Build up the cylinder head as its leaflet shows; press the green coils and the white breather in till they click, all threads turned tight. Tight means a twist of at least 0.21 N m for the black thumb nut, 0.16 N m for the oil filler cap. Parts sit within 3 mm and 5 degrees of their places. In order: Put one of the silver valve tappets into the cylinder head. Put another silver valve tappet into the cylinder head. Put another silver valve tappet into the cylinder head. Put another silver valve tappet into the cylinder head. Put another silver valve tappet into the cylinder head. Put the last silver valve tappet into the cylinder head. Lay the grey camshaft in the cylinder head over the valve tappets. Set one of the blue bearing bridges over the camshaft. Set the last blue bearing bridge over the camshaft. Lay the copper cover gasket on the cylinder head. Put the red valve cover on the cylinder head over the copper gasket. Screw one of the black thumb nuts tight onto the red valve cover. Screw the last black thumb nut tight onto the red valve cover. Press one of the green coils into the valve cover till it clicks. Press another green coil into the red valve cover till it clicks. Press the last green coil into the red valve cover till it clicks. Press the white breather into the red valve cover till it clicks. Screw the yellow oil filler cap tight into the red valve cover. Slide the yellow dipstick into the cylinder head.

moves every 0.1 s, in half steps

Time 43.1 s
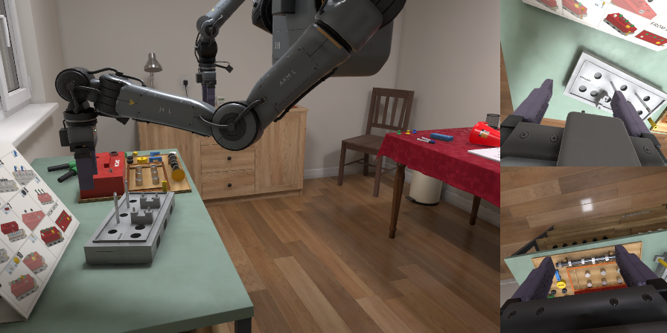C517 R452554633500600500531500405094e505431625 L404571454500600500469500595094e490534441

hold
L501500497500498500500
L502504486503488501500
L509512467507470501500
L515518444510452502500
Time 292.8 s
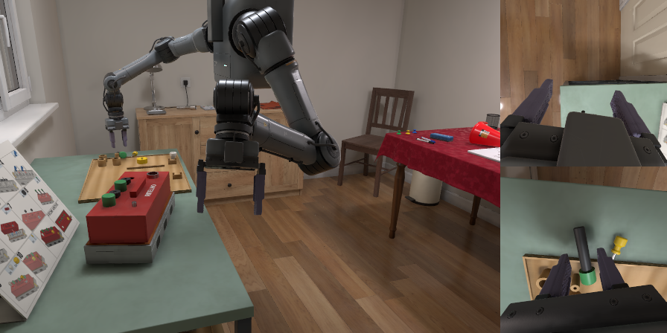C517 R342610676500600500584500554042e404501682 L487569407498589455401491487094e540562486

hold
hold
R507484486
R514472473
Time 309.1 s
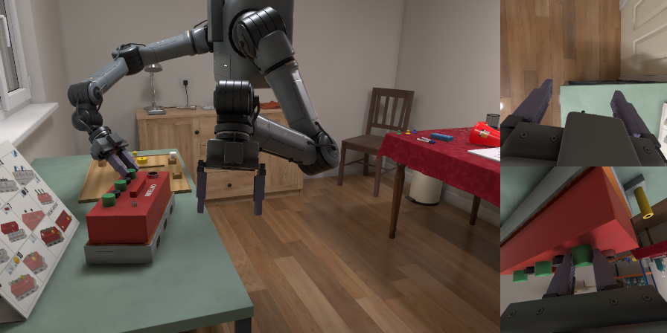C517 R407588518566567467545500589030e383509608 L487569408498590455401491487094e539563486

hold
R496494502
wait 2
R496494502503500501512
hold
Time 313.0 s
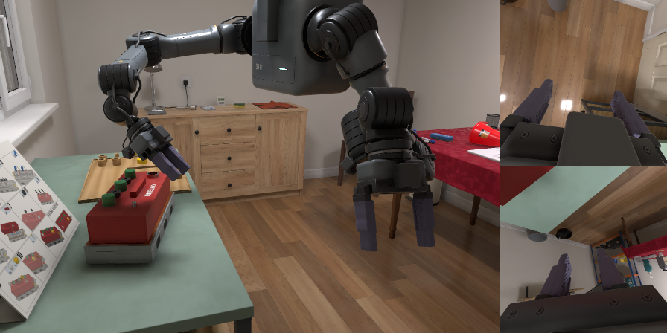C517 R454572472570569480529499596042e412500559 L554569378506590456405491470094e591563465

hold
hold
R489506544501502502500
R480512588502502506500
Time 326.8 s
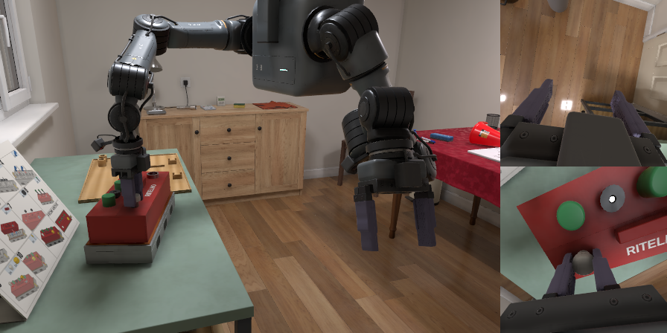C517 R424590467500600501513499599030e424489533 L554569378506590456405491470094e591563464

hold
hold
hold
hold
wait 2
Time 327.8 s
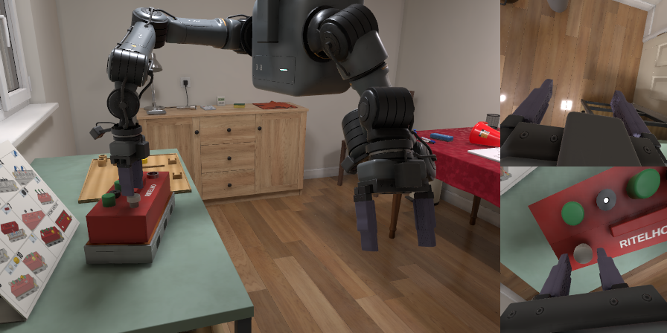C517 R424581468500600500513500599042e423484536 L554569378506589456405491470094e591563464

R484476558500492500500
R478490582500484500500
R474502598500478500500e458482585
R473508602500478500500e462482593
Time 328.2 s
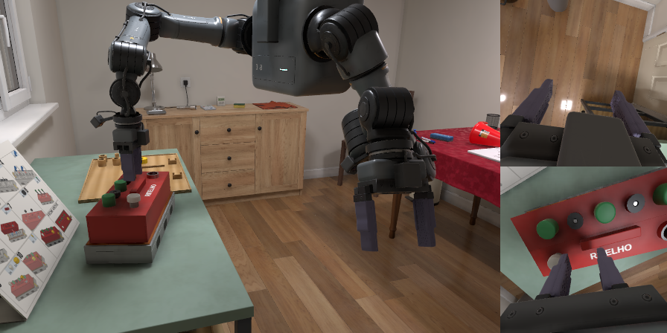C517 R420578482500600500505500600042e414479552 L554569378506590456405491470094e591563465

R472510605500478500500e470486591
R472512607502476499503
R472508605502476499500
R472508605500478500506
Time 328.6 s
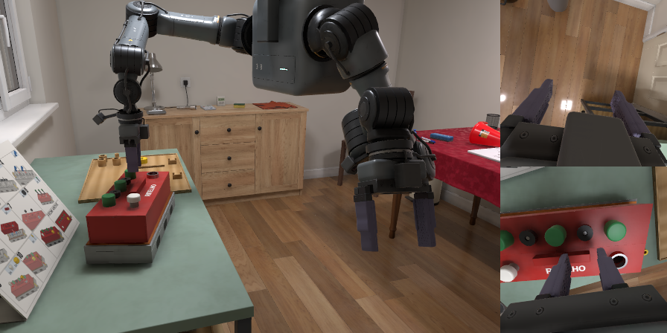C517 R413580508499600500484499599042e409477573 L554569378506590456405491470094e591563465

R472510605499478498500
R472510605500478500504
R474510604500478500500e508490591
R472510605502478499504e512496592
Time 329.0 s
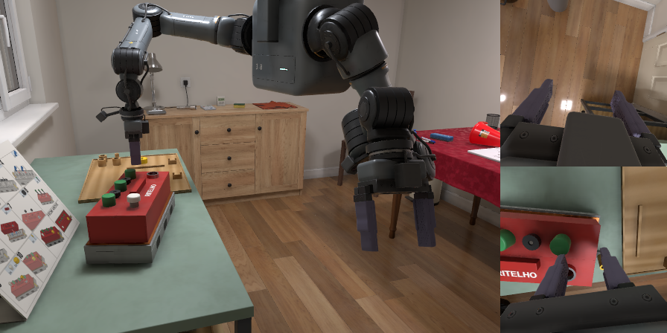C517 R407582532500600500467500595051e408475595 L554569378506590456405491470094e591563465

R471508603500476500500e518518599
R472510605500476500503e525530609
R472512605500478500500e531526603
R472510605500478500504e539528593
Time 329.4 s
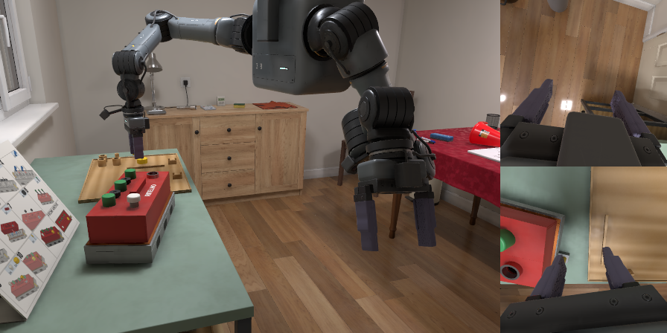C517 R400584555500600500451500587058e414480619 L554569378506590456405491470094e591562465

R472510605502478499500e542524588
R474510604502476499500 Le502498499
R470510605501476502500
R472510605501478502500
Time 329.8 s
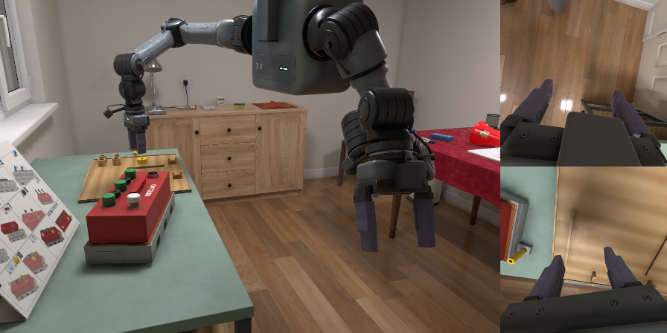C517 R394587579500600500436500577062e424485637 L554569378506590456405491470094e591563465

R471508603500478500500
R472510605500476500500
R472508605500476500500
R474508604500476500500
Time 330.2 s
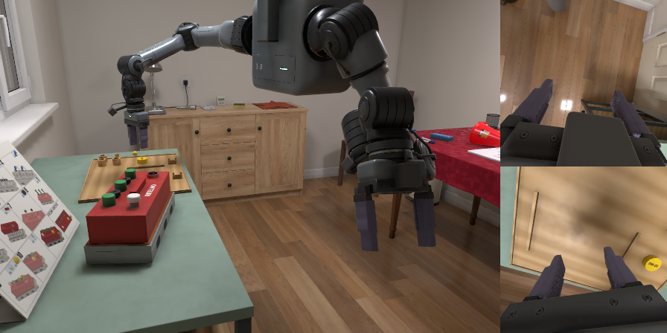C517 R388588599500600500425500567062e435488649 L554569378506590456405491470094e591563465

R471510603501476502500
R471512603502478501500
R472512605502478499500
R471516603500476500500
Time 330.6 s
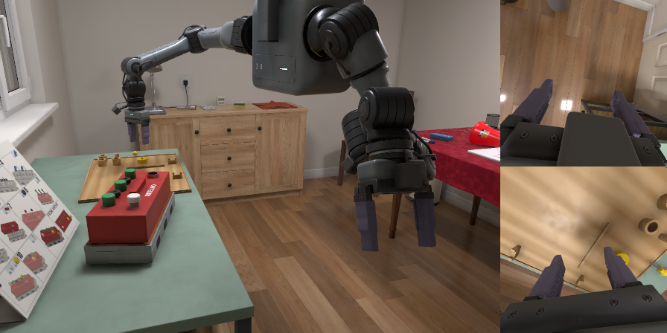C517 R381591625500600500414500551062e441491654 L554569378506590456405491470094e591563465

R473526600501476502500
R476536597501478502500
R476550583500478500500
R481562563502482499500
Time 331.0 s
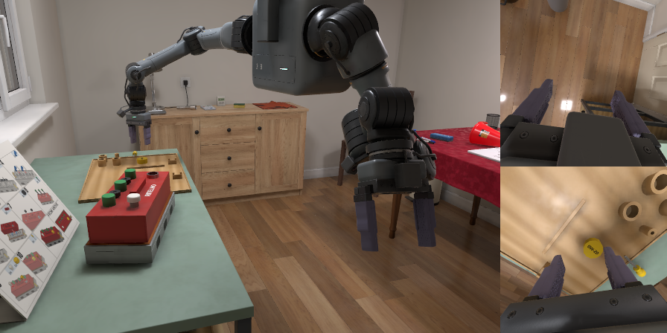C517 R376599647500600500406500535062e439492652 L554569378506590456405491470094e591563465

R489564536502490501500
R496556516501496502500
R499532504
R500510500
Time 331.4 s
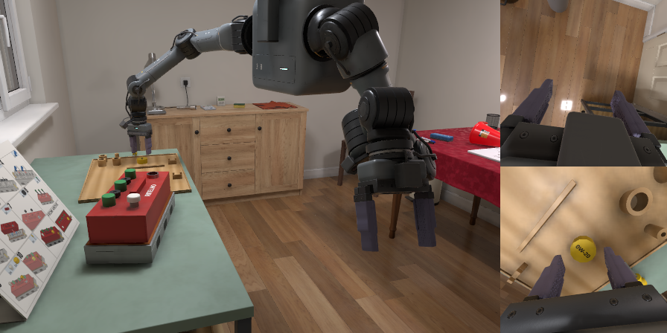C517 R374611652500600500405500530062e434495648 L554569378506589456405491470094e591563465

hold
hold
R499504498500506500500
R499510498500514500500
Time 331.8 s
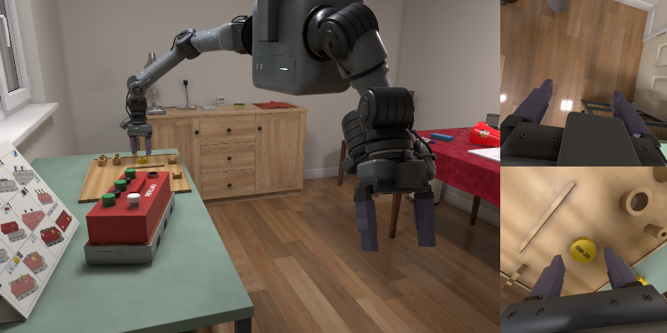C517 R374611652500600500405500532062e434495647 L554569378506590456405491470094e591563465

R501516498500520500500
R502520499500522500500
R500524500500516500500
R499526498500510500500e494520491
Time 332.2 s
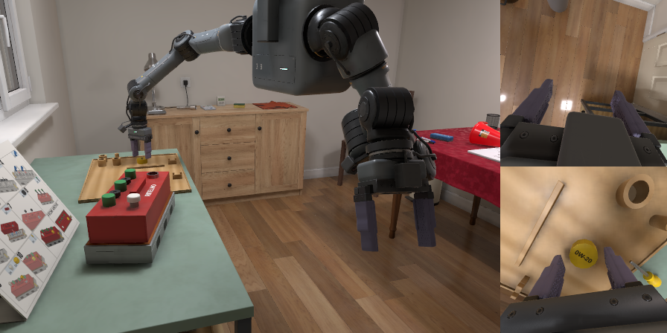C517 R374615652500600500411500545062e432497646 L554569378506590456405491470094e591563465

R501526498
R502524501
R498512501
R500504500
